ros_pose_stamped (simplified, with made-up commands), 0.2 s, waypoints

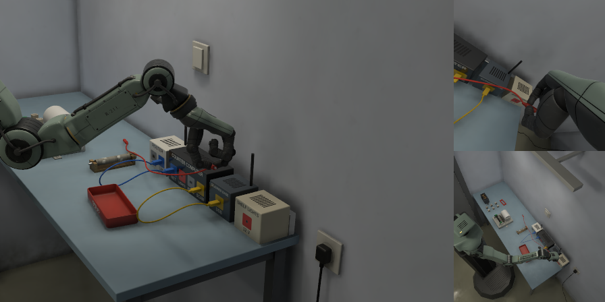R 510 485 179, 17 -6 -98, 46 89 3, 0, tips 23 44 128, 25 64 131, 8 54 76, -14 52 68. Base. Camera 1444 -470 747, -64 68 -36, 72 69 4
pose: {position: {x: 0.5103, y: 0.4850, z: 0.1788}, orientation: {x: 0.237, y: 0.967, z: -0.008, w: 0.088}}
gripper: {position: 0.0000}
thumb: {thumb_x: 0.0229, thumb_y: 0.0435, thumb_z: 0.1283}
index: {index_x: 0.0248, index_y: 0.0645, index_z: 0.1311}
middle: {middle_x: 0.0082, middle_y: 0.0541, middle_z: 0.0762}
ring: {ring_x: -0.0136, ring_y: 0.0518, ring_z: 0.0678}
base: {forward: 0.0000, left: 0.0000, turn_left: 0.000}

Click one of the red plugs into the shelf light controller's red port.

pose: {position: {x: 0.5084, y: 0.4714, z: 0.1402}, orientation: {x: 0.124, y: 0.989, z: -0.040, w: 0.070}}
gripper: {position: 0.0003}
thumb: {thumb_x: 0.0286, thumb_y: 0.0697, thumb_z: 0.1122}
index: {index_x: 0.0320, index_y: 0.0377, index_z: 0.1092}
middle: {middle_x: 0.0082, middle_y: 0.0531, middle_z: 0.0773}
ring: {ring_x: -0.0136, ring_y: 0.0516, ring_z: 0.0682}
base: {forward: 0.0001, left: 0.0000, turn_left: -0.001}
